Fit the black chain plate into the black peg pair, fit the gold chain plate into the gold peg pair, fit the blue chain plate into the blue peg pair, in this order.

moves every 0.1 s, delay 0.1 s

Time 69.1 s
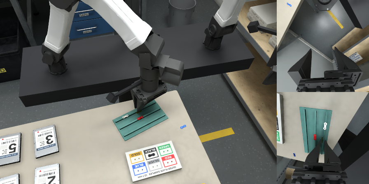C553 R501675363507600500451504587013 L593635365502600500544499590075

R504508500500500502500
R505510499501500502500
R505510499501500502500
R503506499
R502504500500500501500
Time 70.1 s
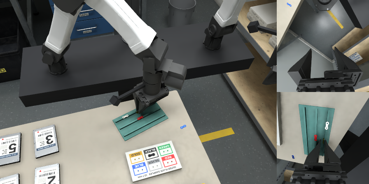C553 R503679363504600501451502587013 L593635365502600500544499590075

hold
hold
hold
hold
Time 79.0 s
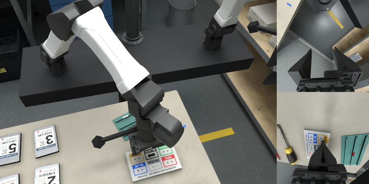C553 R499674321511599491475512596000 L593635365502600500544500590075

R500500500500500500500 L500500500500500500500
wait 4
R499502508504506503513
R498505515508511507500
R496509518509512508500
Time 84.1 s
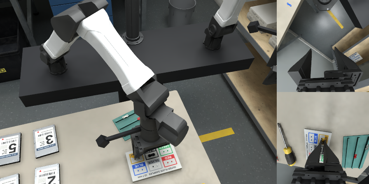C553 R500676320507599487474514595008 L593635365502600500544499590075

R503506498
hold
hold
hold
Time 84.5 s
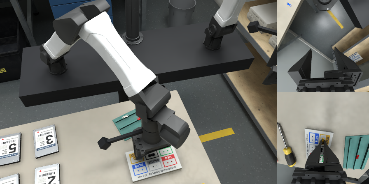C553 R501677320507599488473514595008 L593635365502600500544499590075

hold
R501502499
R501504499
R502505499
R502505499500500500500
R502504498500500500500
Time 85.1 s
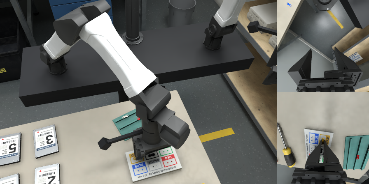C553 R501678320506599488473513595008 L593635365502600500544499590075

R502503498
R502503498500500500500
hold
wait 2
R503502498
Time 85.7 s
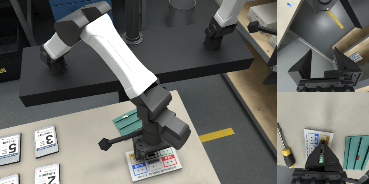C553 R501678320505599489473512596008 L593635365502600500544499590075

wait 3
R503501497
R503500497
R503499497
hold
R502500499
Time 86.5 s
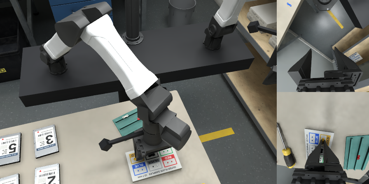C553 R501678319505599488473513596008 L593635365502600500544499590075

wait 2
R500502501
R499502502500500500500
R498502502
R499502501501500500500
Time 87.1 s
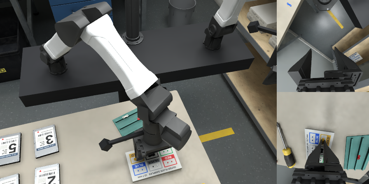C553 R501678319506599488473513596008 L593635365502600500544499590075

R499503502
R499505502502500501500
hold
hold
hold
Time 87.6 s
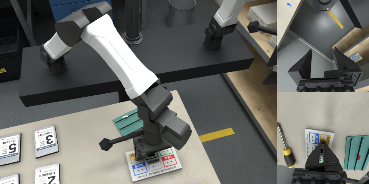C553 R501678319505599488473513596008 L593635365502600500544499590075

R500499501500500500500
R501495500499500499500
hold
R500496500
R500497500
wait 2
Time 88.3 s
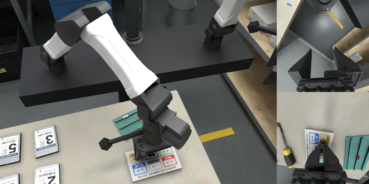C553 R501677319505599488473513595008 L593635365502600500544499590075

hold
R502499499
R502500498
R502501498
R502503498500500500500
R503503498
R503504497
hold
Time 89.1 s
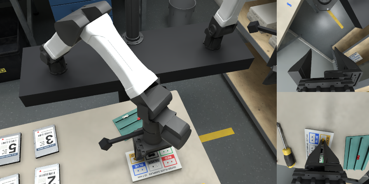C553 R501678319505599488473513595008 L593635365502600500544499590075

hold
R501502499
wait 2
R499503501501500501500
R496504503502500502500
R495504504
R493505506503500503500
R493504507
R492504508504500503500
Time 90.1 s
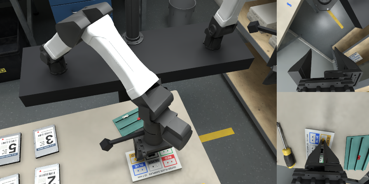C553 R501678319504599488473513596008 L593635365502600500544499590075

hold
R492504507504500503500
hold
R493504507
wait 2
R496501505502500502500
R498499503501500500500
R499498502
R499497501
R499499501501500500500
R499500502
R499503502
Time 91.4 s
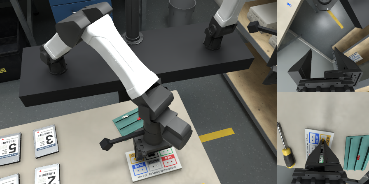C553 R500678319504599488473513596008 L593635365502600500544499590075

R499506502
R499506502501500500500
R499506502
R499506502502500500500
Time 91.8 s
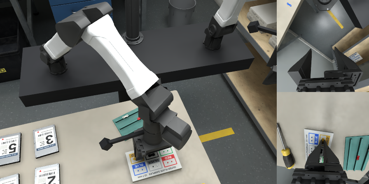C553 R500678319504599488473512596008 L593635365502600500544499590075

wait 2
R502504499501500499500
R505502497500500498500
R507501495499500497500
R509500494498500496500
R510500493497500495500
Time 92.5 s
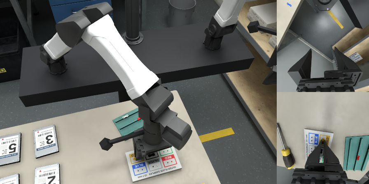C553 R500678319503599488473512596008 L593635365502600500544499590075

R509499493497500495500
R509499493
hold
R510499493497500495500
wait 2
R506500496500500497500
R504501498503500499500
R502502499505499500500
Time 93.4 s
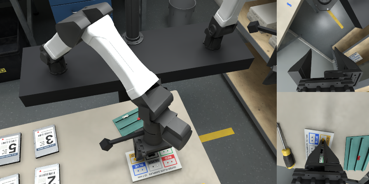C553 R501678319505599488473513596008 L593635365502600500544499590075

R499504502506499502500
R496504505506499503500
R495504505
R495504505504499502500
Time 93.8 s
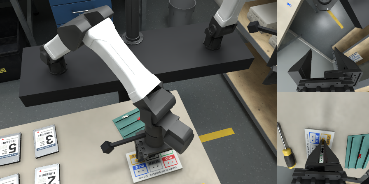C553 R501678318505600491474510596008 L593635365502600500544499590075

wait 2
R498499502501500500500
R499495500500500499500
R498494500
R497495501500500500500
R497496501500500500500
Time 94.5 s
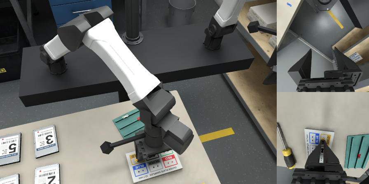C553 R501678318505600492474509596008 L593635365502600500544499590075

hold
hold
R499498501
hold
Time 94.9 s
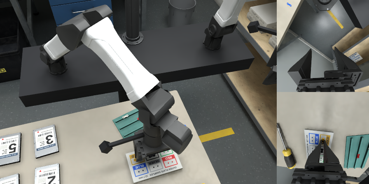C553 R500677318505600492474509596008 L593635365502600500544499590075

hold
R501500501
R502502502
R502503502501499500500
R501504501
R501505501501500501500
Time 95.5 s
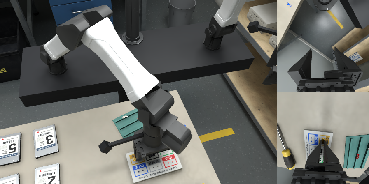C553 R501678319504600492474509596008 L593635365502600500544499590075

R501505501
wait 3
R503504499500500499500
R506503498499500498500
R508502496498500497500
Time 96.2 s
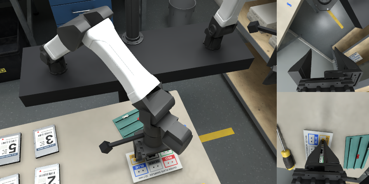C553 R501678319503600492473508596008 L593635365502600500544499590075

R510501494498500496500
R511500493497500495500
R511500492
R510500494
hold
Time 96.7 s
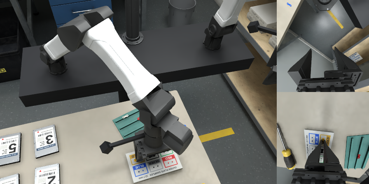C553 R501678318504600492473509596008 L593635365502600500544499590075

hold
hold
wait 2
R502498497
R499495498499500499500
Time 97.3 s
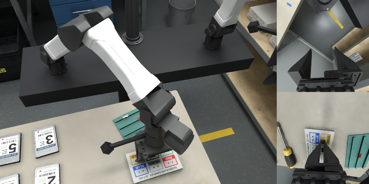C553 R502678318506599491474510596008 L593635365502600500544499590075

R496495500
R495495501500500500500
hold
R498497500500500500500
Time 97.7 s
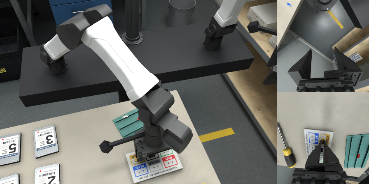C553 R501677318506599491474510596008 L593635365502600500544499590075

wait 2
R500500500
R500502499
R500503499
R500505499501500500500
R500505499
R501506499501500501500
hold
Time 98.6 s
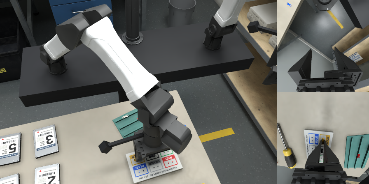C553 R501678318505599491474510596008 L593635365502600500544499590075

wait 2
R503503500500500499500
R505503501500499498500
R506503501
R507503501
R507503501
R507503501500499497500
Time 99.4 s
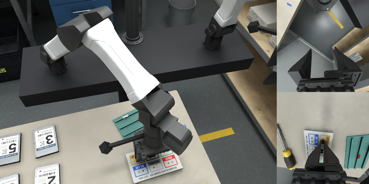C553 R501678318505600492474509596008 L593635365502600500544499590075

hold
hold
hold
R508503500
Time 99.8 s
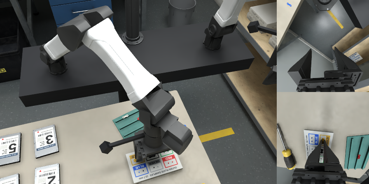C553 R501678319504600491473509596008 L593635365502600500544499590075

hold
R509502499
hold
hold
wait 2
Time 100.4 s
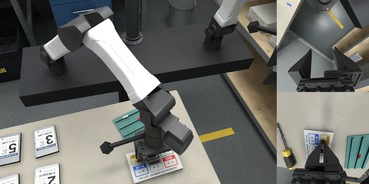C553 R501678318504600492474509596008 L593635365502600500544499590075

R505503499
R503503500500500499500
R501503500501500499500
R500504500501500500500
hold
hold
R501503501
hold
hold
R501503501501500499510
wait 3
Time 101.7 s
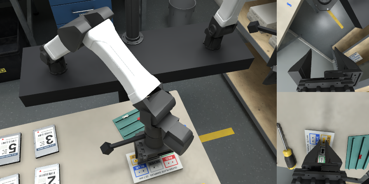C553 R501678318505600491474510596018 L593635365502600500544499590075

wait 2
R501500503
R501497503501500500500
R502492504
R505486506501499500500
R512483512501498500500
R521481520502496500500
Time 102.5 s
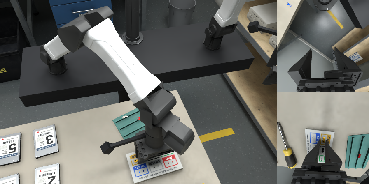C553 R502677318505599491473510596018 L593635365502600500544499590075

R531484531503495500500
R538488539504494500500
R541496545505493501500
R541502549506493502500
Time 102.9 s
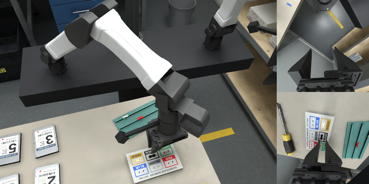C553 R513671325508599491466511594018 L593635365502600500544499590075

R540507549506493503500
R540510549506494503500
R538512546506495503500
R534513542505495503500
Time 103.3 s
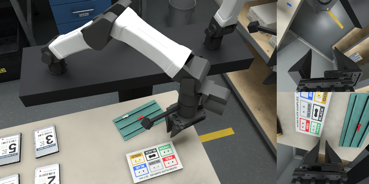C553 R528673339508600496457507590018 L593635365502600500544499590075

R525511535505497503500
R516509527504498503500
R506506517
R500504510
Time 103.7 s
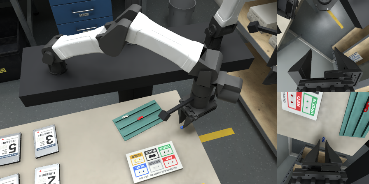C553 R538676348508600499453505588018 L593635365502600500544499590075

hold
hold
hold
hold
R500506499
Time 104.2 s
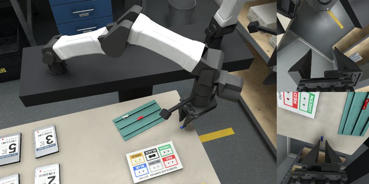C553 R538676350507600500452503588018 L593635365502600500544499590075

R501510497500501501500
R502513497
R501514498500500502500
R501512498
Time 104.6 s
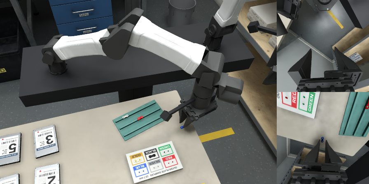C553 R539678349506600500453503588018 L593635365502600500544499590075

R501510499
hold
R500505499500500501500
R500503499
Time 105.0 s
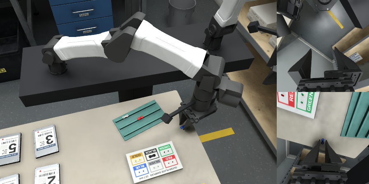C553 R539681349505600500453502588018 L593635365502600500544499590075

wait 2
R497509501501500502500
R495515503503500503500
R495517504
hold
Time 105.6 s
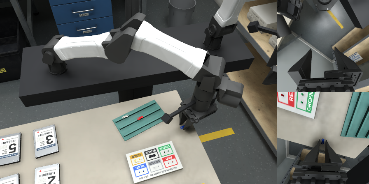C553 R539681349505600501453502588018 L593635365502600500544499590075

hold
R495514503502500502482
hold
hold
hold
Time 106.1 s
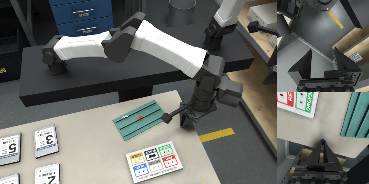C553 R539682349504600501453501588008 L593635365502600500544499590075

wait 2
R497511502
R497507502
R497500501
R497491501501500501500
R497483499
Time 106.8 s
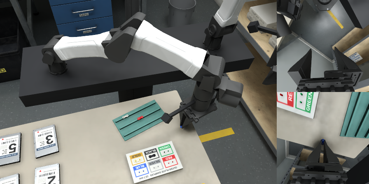C553 R539681349504600501453501588008 L593635365502600500544499590075

R495476497500501500500
R488473489500502499500
R478476480499504499500
R467480467499506498500
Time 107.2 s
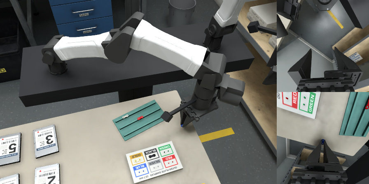C553 R538677348505600501453502588008 L593635365502600500544499590075

R461485457498507496500
R459490449497508494500
R459494445496507493500
R461500443494507492500
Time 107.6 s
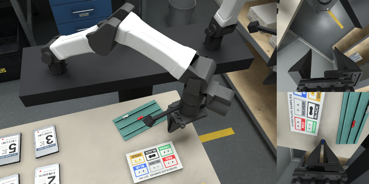C553 R524671338504600501462501592008 L593635365502600500544499590075

R462504442493507491500
R464506445493506491500
R469506448492505492500
R478505457493503492500
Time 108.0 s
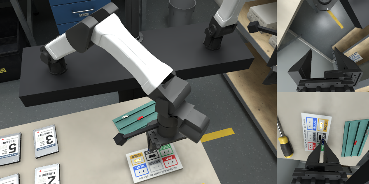C553 R509672322508600497472505596008 L593635365502600500544499590075

R486503467494502494500
R494501478495500495500
hold
R503498493
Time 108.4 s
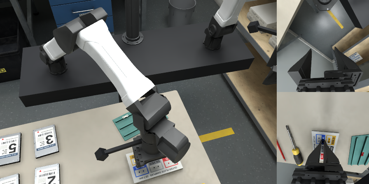C553 R501674312512599491477511597008 L593635365502600500544499590075

hold
hold
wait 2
R504503497500500499500
R504508495500500500500
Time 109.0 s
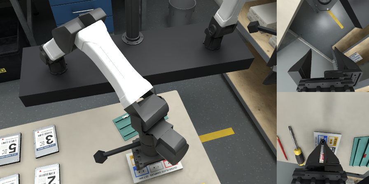C553 R501675311513599490477513596008 L593635365502600500544499590075

R505509495
hold
hold
hold
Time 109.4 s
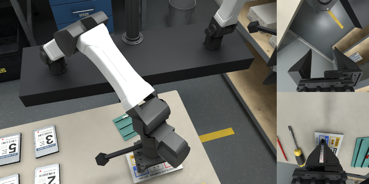C553 R502676310513599490477513596008 L593635365502600500544499590075

hold
R501503499
R502504498
R502505498500500500500
R503505497
hold
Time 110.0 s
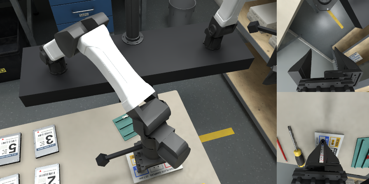C553 R502677309512599490477512596008 L593635365502600500544499590075

R502503498
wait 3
R503502497
R504502496499500499500
R505502496
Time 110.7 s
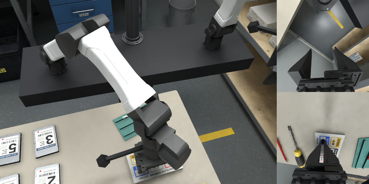C553 R502678309512599490477512596008 L593635365502600500544499590075

R505502496
hold
R504503495498500498500
hold
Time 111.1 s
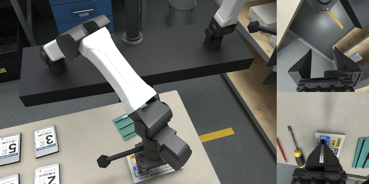C553 R503678309512599491477512596008 L593635365502600500544499590075

hold
R505501496
hold
R504501496
R502501497499500499500
R501502499500500500510
